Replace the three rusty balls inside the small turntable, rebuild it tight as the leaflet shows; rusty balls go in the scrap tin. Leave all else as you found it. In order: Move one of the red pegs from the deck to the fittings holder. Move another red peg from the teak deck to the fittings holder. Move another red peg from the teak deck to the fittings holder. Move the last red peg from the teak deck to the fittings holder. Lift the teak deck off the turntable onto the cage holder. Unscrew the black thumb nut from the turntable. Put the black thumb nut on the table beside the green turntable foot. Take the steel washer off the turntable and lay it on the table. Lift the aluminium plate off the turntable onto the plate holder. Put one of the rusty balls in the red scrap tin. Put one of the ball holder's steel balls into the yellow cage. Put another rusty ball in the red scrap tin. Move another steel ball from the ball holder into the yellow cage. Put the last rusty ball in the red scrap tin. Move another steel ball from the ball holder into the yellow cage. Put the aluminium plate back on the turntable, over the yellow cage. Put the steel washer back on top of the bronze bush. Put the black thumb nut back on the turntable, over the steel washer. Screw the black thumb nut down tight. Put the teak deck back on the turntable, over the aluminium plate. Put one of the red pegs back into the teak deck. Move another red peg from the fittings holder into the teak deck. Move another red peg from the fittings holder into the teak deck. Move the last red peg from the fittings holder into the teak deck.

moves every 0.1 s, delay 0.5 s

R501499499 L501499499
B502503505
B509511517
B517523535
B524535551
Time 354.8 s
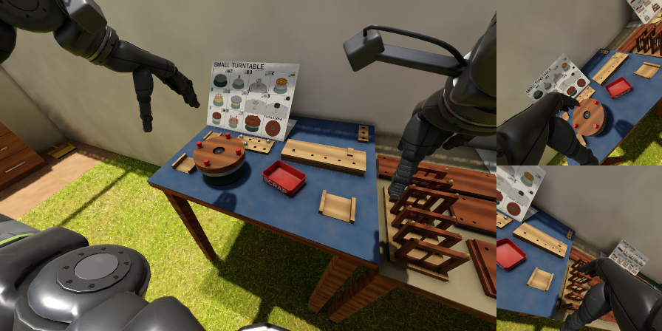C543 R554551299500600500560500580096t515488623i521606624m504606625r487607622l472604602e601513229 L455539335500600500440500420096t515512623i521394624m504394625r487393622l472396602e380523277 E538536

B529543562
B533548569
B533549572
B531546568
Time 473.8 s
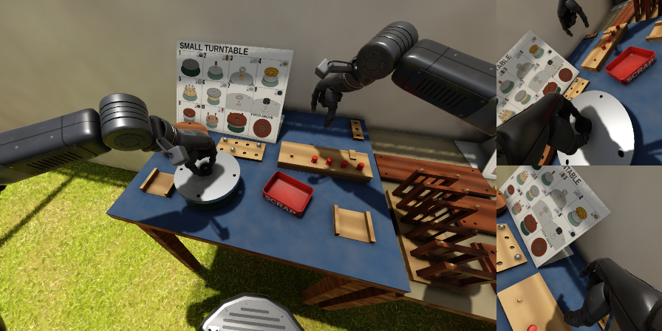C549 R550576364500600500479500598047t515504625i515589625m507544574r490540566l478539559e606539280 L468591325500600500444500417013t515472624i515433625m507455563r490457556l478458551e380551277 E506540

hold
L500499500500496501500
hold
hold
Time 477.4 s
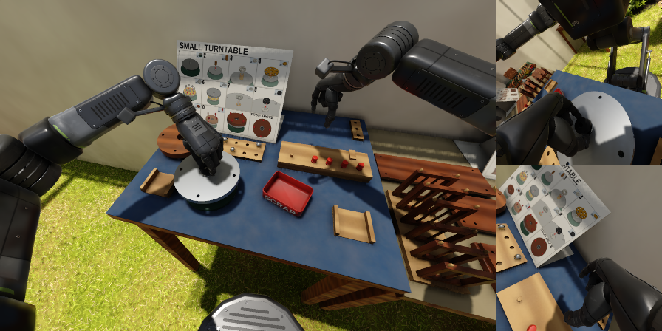C549 R550576364500600500479500598047t515504625i515589625m507544574r490540566l478539559e606539280 L469591325500600500424500565018t515477624i515430626m507457574r490460566l478461559e397556293 E506540

Lt502483495i503520494m500500497l501500497
L499499499500498500500t501482495i503521494m500500497r500500497l501500497
L499499499500487500500m500500497r500500497
L499499499500472500500t502483495m500500497l500500498e479497485
L498499499500455500500m500500497r500500497l500500498
L498499499500444500500
L498499499500441500500m500500497r500499497l500499498
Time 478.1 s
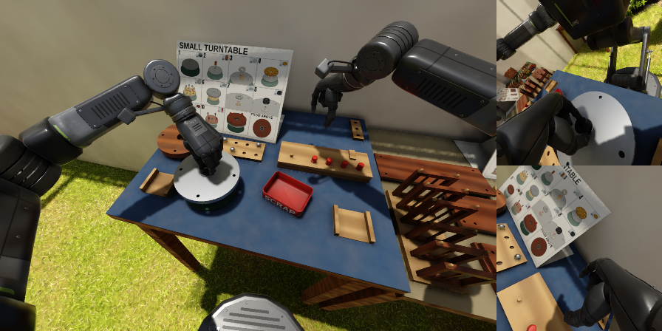C549 R550576364500600500479500598047t515504625i515589625m507544574r490540566l478539559e606539280 L469591325500600500424500565014t515474624i515433625m507457571r490460563l479461556e397556293 E506540

L498499499501441500500e473489472
L499499498501444500500m500500497
L499499498501447500500m500499498r500499499l500499499
L499499498500448499500
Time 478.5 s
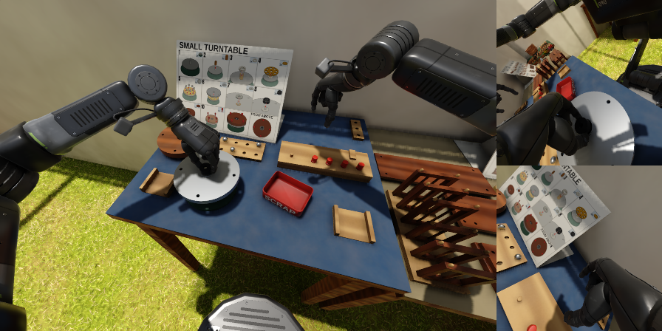C549 R550576364500600500479500598047t515504625i515589625m507544574r490540566l478539559e606539280 L469591325500600500405500530014t514474624i515433626m507456568r490460560l479461554e391555288 E506540

L499499498500448500500
L500499498500447500500m500499499r499499499l500499499
L500499497500444501500
L500499497501440500500
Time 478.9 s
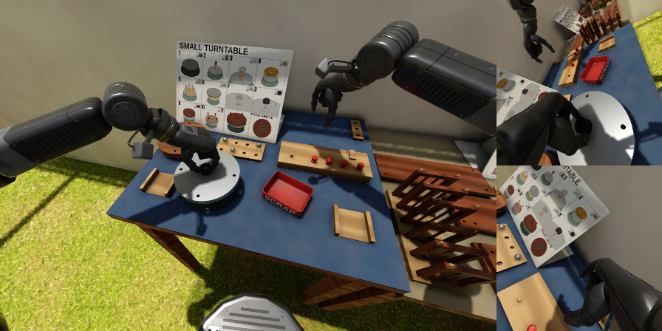C549 R550576364500600500479500598047t515504625i515589625m507544574r490540566l478539559e606539280 L469591325499600500409499458014t514473624i515433626m507456564r490459557l479460552e381552278 E506540

L501499498501437501500
L501499498500440501500e551489540
L501498498500457501500e539484528
hold
